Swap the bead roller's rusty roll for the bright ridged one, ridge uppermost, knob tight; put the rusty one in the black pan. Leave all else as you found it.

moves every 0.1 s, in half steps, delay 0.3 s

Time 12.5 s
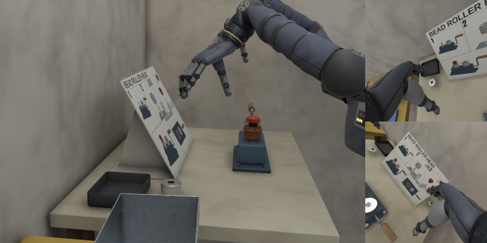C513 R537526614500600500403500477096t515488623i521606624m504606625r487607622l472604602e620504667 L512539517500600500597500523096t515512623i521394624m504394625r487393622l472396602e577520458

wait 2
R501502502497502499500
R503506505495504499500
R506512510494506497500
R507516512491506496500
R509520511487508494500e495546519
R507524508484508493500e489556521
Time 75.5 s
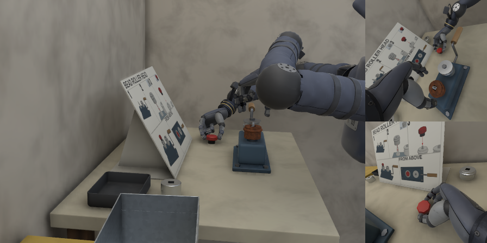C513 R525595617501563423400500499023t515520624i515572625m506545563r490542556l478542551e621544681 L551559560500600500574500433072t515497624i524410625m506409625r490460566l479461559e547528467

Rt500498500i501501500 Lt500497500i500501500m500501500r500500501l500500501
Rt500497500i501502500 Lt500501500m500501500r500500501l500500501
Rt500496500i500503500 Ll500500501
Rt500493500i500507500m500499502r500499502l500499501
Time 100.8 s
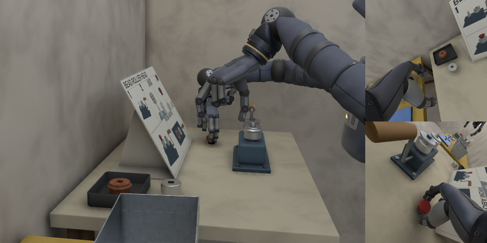C513 R525595616500600500504500400042t515518624i523575625m506575625r490540566l479539560e593541669 L520546475500600500599500513064t515493624i523414626m506413626r490459566l479461560e584533418

Rt500499500i500496500m500501500
Rt500506499i500498500m500497499
Rt502522495i499492499m499490497r500500498l500500498
Rt503535488i498485496m499483494r500500497l501500497
Rt502527492i499488497m499487496
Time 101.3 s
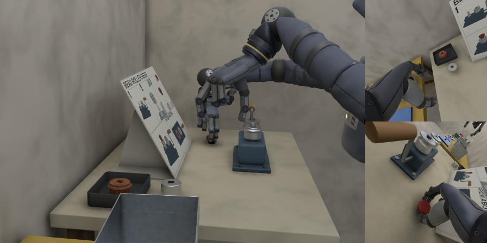C513 R525594616500600500504500400038t515519624i524572625m507573625r490540566l479539560e593541669 L520546475500600500599500513064t515493624i523414626m506413626r490459566l479461560e584533418

R500496500500498500500t502525493i499487497m500486496r500500497l501501497
R500476500500488500500t502523494r500500497
R500452500500476500500t501522494i499489497m500487496l500500498
R500430500500462500500t501520495i499490498m500489497r500500497l500500498
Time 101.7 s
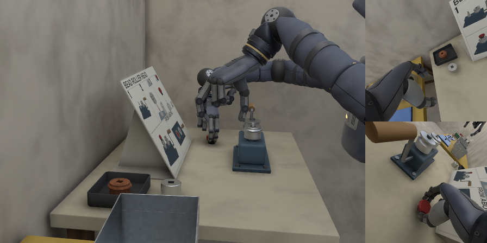C513 R525594616500600500504500400034t515523624i524572625m506572625r490540563l479539557e593541669 L520546475500600500599500513064t515493624i523414626m506413626r490459566l479461560e584533418

R500414500500454500500t501519495l500500498
R499406498500450500500t501520495r500501497l500501498e461456462
R501406497500448500500t501522494m500488496l500501498
R506406490502444499500i498489497
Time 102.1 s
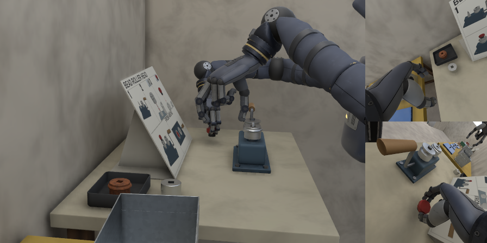C513 R525583616500600500525500403034t515522624i524571625m506572625r490540560l479540554e587536665 L520546475500600500599500513064t515493624i523414626m506413626r490459566l479461560e584533418

R511412479502440499500r499501498l500501498
R518430464502434499500t501521495e462454443
R525452448502428499500e476422440
R531472435500426500500t501522494i499489498r500502499e486406436
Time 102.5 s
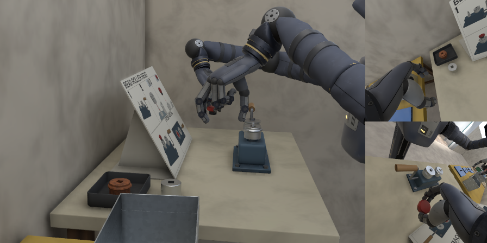C513 R526563614499600500561500421034t515522624i524572625m507572625r491541557l479541552e579527655 L520546475500600500599500513064t515493624i523414626m506413626r490459566l479461560e584533418

R536486428500426500500e490414432
R539494421500426500500e491430429
R540496418500426500500e491442426
R540496418500426500500e492450423
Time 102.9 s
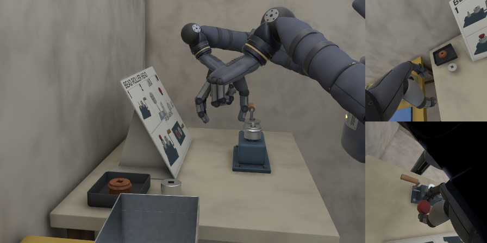C513 R532554601499600500595500469035t515522624i524571625m507572625r490543556l478542551e575510642 L520546475500600500599500513064t515493624i523414626m506413626r490459566l479461560e584533418

R540496418499426498500e495456424
R542496417499426498500e496462423
R543498419500426500500e499466424
R541496420500426500500e503472426
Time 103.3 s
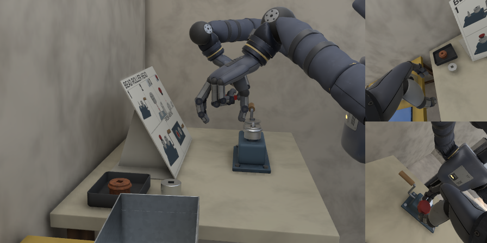C513 R539553585500600500599500517034t515522624i524571625m507572625r490543556l478542551e573499626 L520546475500600500599500513064t515493624i523414626m506413626r490459566l479461560e584533418

R538498422500430500500e503478431
R530510441500446500500t502521495i499490498e499492447
R519522461500464500500e497502467
R509532483499482498500e492510486
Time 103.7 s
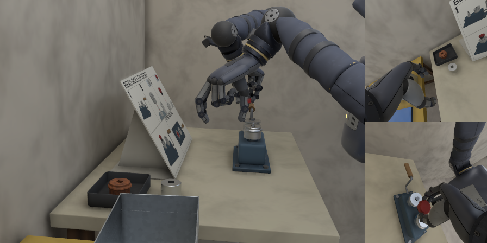C513 R548552567500600500575500567034t515522624i524571625m507572625r490543556l478542551e573493610 L520546475500600500599500513064t515493624i523414626m506413626r490459566l479461560e584533418

R502534496e491512496 L499498503
R500522500
R500508500
hold
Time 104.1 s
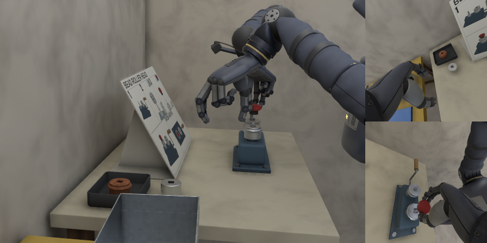C513 R551558560501600500557500582035t515522624i524571625m507572625r490543556l478542551e571494605 L520545475500600500599500513064t515493624i523414626m506413626r490459566l479461560e584533418

Rm499489497
R501500502498498501500
R501502502498488501500
R500504500500478500500
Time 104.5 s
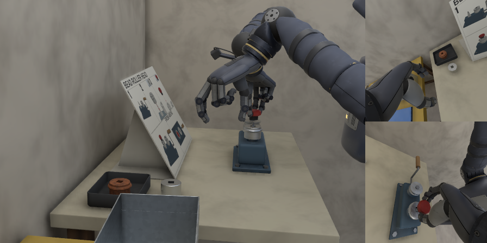C513 R551559560501600500557500582035t515522624i524571625m507572625r490543556l478542551e571495605 L520545475500600500599500513064t515493624i523414626m506413626r490459566l479461560e584533418

R502506499502470499500
R502508499501468502500e483530510
R500510500501478502500t502520495i498491498m500490497e478538513
R498514501500488500500e485526509
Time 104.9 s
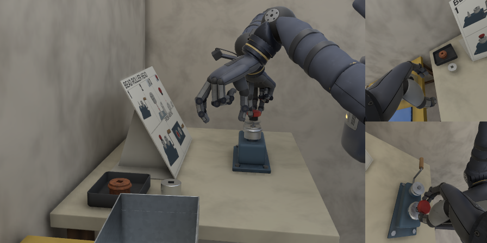C513 R551560560501600500545500589034t515522624i524571625m506572625r490543556l478542551e571495605 L520545475500600500599500513064t515493624i523414626m506413626r490459566l479461560e584533418

R500514500
R502514499
hold
hold
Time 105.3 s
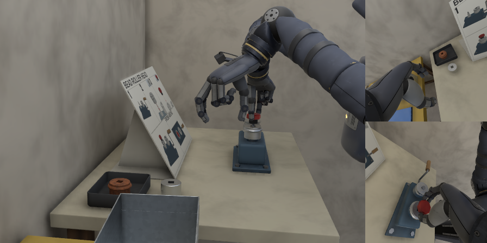C513 R551563560500600500534500594035t516522624i523571625m506571625r490543556l478542551e567501607 L520545475500600500599500513064t515493624i523414626m506413626r490459566l479461560e584533418

Rt501522495i499490498m500489497
hold
R501504502500502500500
R501504502500512500500
R501504502499526498500
R499504503499544498500
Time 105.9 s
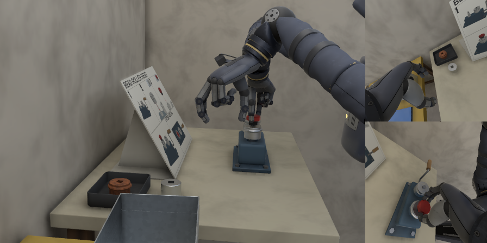C513 R551564560500600500535500594035t516521624i523571625m506571625r490543556l478542551e567501607 L520546475500600500599500513064t515493624i523414626m506413626r490459566l479461560e584533418

R501504502500560500500t501521495m500491497e500504507
R501504502500582500500e501500513
R501504502500600500500
R501504502500608500500e505504544
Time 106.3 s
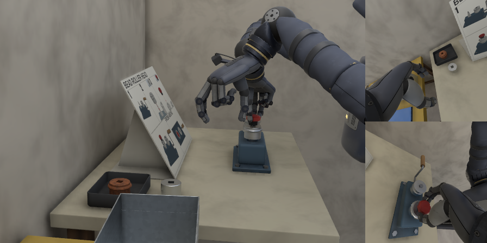C513 R551564560500600500560500580035t515521624i523571625m506571625r490543556l478542551e567502608 L520546475500600500599500513064t515493624i523414626m506413626r490459566l479461560e584533418

R501504502499608498500e503520563
R500504500499608498500e500538583
R499504503499610498500e504550597
R501504502500610500500e511560605
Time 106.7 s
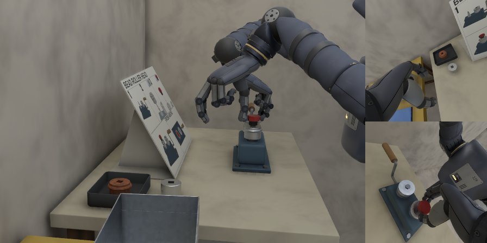C513 R551564560500600500600500508035t514521624i524571625m507571625r490543556l478542551e567504617 L520546475500600500599500513064t515493624i523414626m506413626r490459566l479461560e584533418

R500504500500610500500
R498502501498608501500
R498502501498608501500
R498504501500610500500e564468569
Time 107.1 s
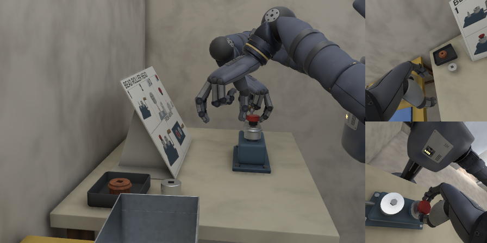C513 R551564560500600501581501442035t514522624i524571625m507572625r490543556l478542551e570513637 L520545475500600500599500512064t515493624i523414626m506413626r490459566l479461560e584533418

R498504501499610498500e570446552
R498502501498606501500
R498502501498604501500e577404501
R498504501498600501500
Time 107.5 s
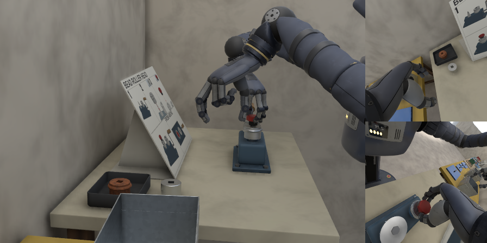C513 R551564560500600501506501400035t514522624i524571625m507572625r490543556l478542551e583506651 L520545475500600500599500513064t515493624i523414626m506413626r490459566l479461560e584533418

R500504500500596500500t503521495e592348404
R498502501500584500500
R499502503500570500500
R499502503500560500500
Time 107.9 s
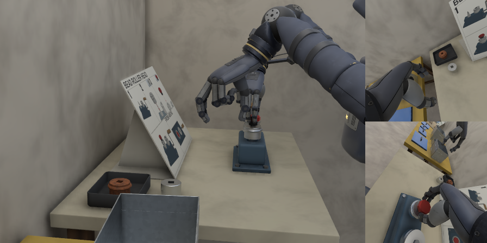C513 R551564560500600500440500420035t514522624i524571625m507572625r490543556l478542551e600482642 L520545476500600500599500513064t515493624i523414626m506413626r490459566l479461560e584533418

R498502504500556500500e569444362
R499502503500556500500e554468387
R499502503502556499500e532484425
R499502503502556499500e513494455
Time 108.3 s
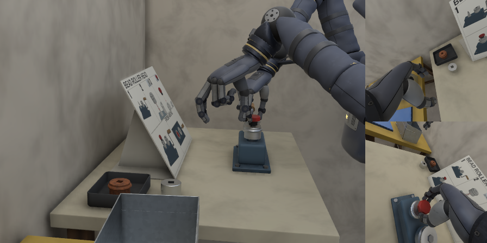C513 R551564560500600500412500453035t515522624i524571625m507572625r490543556l478542551e616463613 L520545475500600500599500513064t515493624i523414626m506413626r490459566l479461560e584533418

R499502503501556502500e502498468
R499502503501572502500e487504470
R499502503500592500500e461512474
R499502503500604500500e435520480
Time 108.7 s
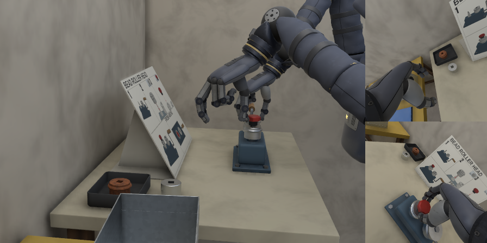C513 R551564560500600500400500493035t516522624i524571625m507572625r490543556l478542551e620461601 L520545475500600500599500513064t515493624i523414626m506413626r490459566l479461560e584533418

R499502503500608500500e415530483
R499502503500608500500e403542485
R499502503500608500500e395554492
R499502503501608497500e392566499
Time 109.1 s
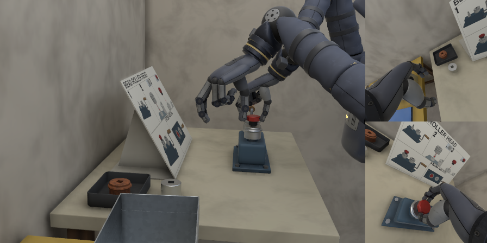C513 R551564560500600500417500555035t515522624i524571625m507572625r490543556l478542551e608465598 L520545475500600500599500513064t515493624i523414626m506413626r490459566l479461560e584533418

R499502503501608497500e396576508
R501502502500606500500e403582518
R502502503502602499500t503520495e445550498
R502502503501592497500e512494449
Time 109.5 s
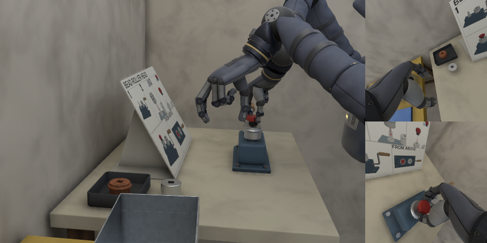C513 R551564560500600500480500598035t515522624i524571625m507572625r490543556l478542551e586478598 L520546475500600500599500513064t515493624i523414626m506413626r490459566l479461560e584533418

R501502502502580499500e549466418
R501502502500556500500e544474432
R499500503498528501500t502523495
hold
